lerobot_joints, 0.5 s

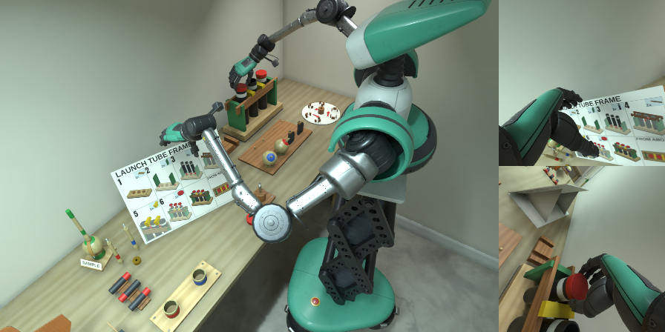R joints -58 144 9 68 -151 -36 -117, 610 -359 254, 31 -8 -95, 52 85 10, 49, tips 15 15 124, 21 79 126, 4 78 125, -12 72 122, -27 73 109. L joints 52 47 -37 101 52 -68 27, 582 196 352, 19 -15 -97, -96 19 -21, 93, tips 15 7 124, 21 -100 125, 4 -101 125, -12 -101 122, -28 -101 104. Torso joints 434. Base. Camera 34 875 1057, 30 -65 -70, -93 -36 -6
{"right_j1.pos": -58.1, "right_j2.pos": 144.3, "right_j3.pos": 8.6, "right_j4.pos": 68.0, "right_j5.pos": -150.6, "right_j6.pos": -36.3, "right_j7.pos": -116.9, "right_grip.pos": 51, "right_thumb_x.pos": 15.0, "right_thumb_y.pos": 14.5, "right_thumb_z.pos": 124.3, "right_index_x.pos": 21.1, "right_index_y.pos": 78.9, "right_index_z.pos": 125.6, "right_middle_x.pos": 4.4, "right_middle_y.pos": 77.8, "right_middle_z.pos": 125.5, "right_ring_x.pos": -12.4, "right_ring_y.pos": 71.7, "right_ring_z.pos": 121.7, "right_little_x.pos": -27.2, "right_little_y.pos": 73.3, "right_little_z.pos": 109.4, "left_j1.pos": 51.8, "left_j2.pos": 46.6, "left_j3.pos": -36.9, "left_j4.pos": 101.2, "left_j5.pos": 51.7, "left_j6.pos": -68.2, "left_j7.pos": 26.6, "left_grip.pos": 97, "left_thumb_x.pos": 14.8, "left_thumb_y.pos": 7.1, "left_thumb_z.pos": 124.3, "left_index_x.pos": 21.2, "left_index_y.pos": -100.3, "left_index_z.pos": 125.2, "left_middle_x.pos": 3.8, "left_middle_y.pos": -100.9, "left_middle_z.pos": 125.4, "left_ring_x.pos": -12.4, "left_ring_y.pos": -101.3, "left_ring_z.pos": 121.6, "left_little_x.pos": -27.6, "left_little_y.pos": -100.6, "left_little_z.pos": 104.3, "t1.pos": 434.4, "forward.pos": 0.0, "left.pos": 0.0, "turn_left.pos": 0.0}

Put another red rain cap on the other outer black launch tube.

{"right_j1.pos": -58.3, "right_j2.pos": 146.7, "right_j3.pos": 7.6, "right_j4.pos": 67.7, "right_j5.pos": -154.9, "right_j6.pos": -35.0, "right_j7.pos": -112.5, "right_grip.pos": 35, "right_thumb_x.pos": 16.3, "right_thumb_y.pos": 32.6, "right_thumb_z.pos": 121.3, "right_index_x.pos": 21.0, "right_index_y.pos": 68.7, "right_index_z.pos": 124.3, "right_middle_x.pos": 4.8, "right_middle_y.pos": 68.2, "right_middle_z.pos": 123.4, "right_ring_x.pos": -12.5, "right_ring_y.pos": 72.2, "right_ring_z.pos": 121.8, "right_little_x.pos": -27.2, "right_little_y.pos": 73.7, "right_little_z.pos": 109.4, "left_j1.pos": 51.6, "left_j2.pos": 46.7, "left_j3.pos": -36.9, "left_j4.pos": 101.1, "left_j5.pos": 51.7, "left_j6.pos": -68.0, "left_j7.pos": 26.6, "left_grip.pos": 97, "left_thumb_x.pos": 14.8, "left_thumb_y.pos": 7.0, "left_thumb_z.pos": 124.3, "left_index_x.pos": 21.2, "left_index_y.pos": -101.1, "left_index_z.pos": 125.1, "left_middle_x.pos": 3.9, "left_middle_y.pos": -101.4, "left_middle_z.pos": 125.4, "left_ring_x.pos": -12.4, "left_ring_y.pos": -101.5, "left_ring_z.pos": 121.6, "left_little_x.pos": -27.5, "left_little_y.pos": -100.8, "left_little_z.pos": 104.5, "t1.pos": 435.6, "forward.pos": 0.0, "left.pos": 0.2, "turn_left.pos": 0.0}
